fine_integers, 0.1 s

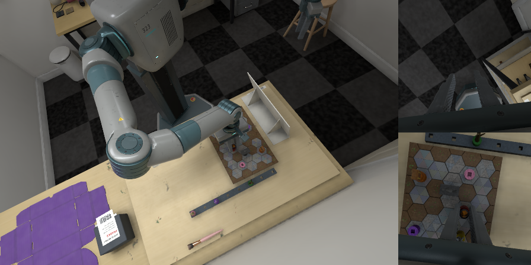R 594 -139 897, 18 -9 -98, -44 -90 0, 20. L 519 537 977, 1 -1 -100, 64 -77 1, 42. Base. Camera 720 -365 1700, -34 22 -91, 77 63 -14
59400,-13923,89693,30016,-7009,3095,2046,51913,53747,97693,29455,10669,44,4241,0,0,0

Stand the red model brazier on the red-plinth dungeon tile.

59334,-13983,88897,30000,-7007,3111,10,51928,53758,97672,29456,10670,42,4241,0,3,1
